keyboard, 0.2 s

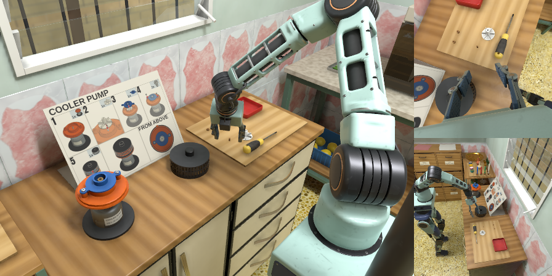R 93 666 940, 11 88 46, 98 -2 -20, 70. Base. Camera 1637, 2 59 81, 100 -3 0

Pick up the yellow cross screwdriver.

> d27 f5 w17 i1 e13 l3
